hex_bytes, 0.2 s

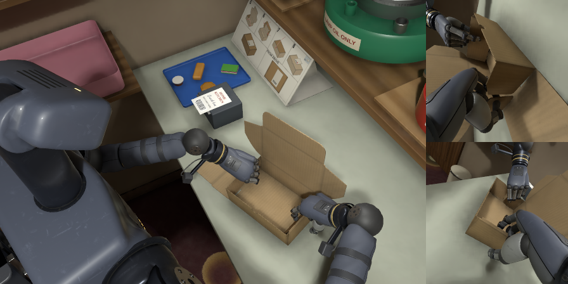R 145 1012 516, -9 99 10, -68 -14 72, 20, tips 12 28 126, 18 80 126, 6 46 64, -10 43 56, -21 42 51. L 12 1034 700, 40 82 41, -72 0 69, 0, tips 16 -37 107, 19 -49 108, 7 -45 62, -10 -43 56, -22 -41 51. Base. Camera 1064, -8 78 62, 100 10 0

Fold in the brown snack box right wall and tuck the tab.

82C8407C89427FA818C4E8008008008078357F480080080080080080080080080081A80182B800800800FFF800800800800800800800800800800800800800800800800800800
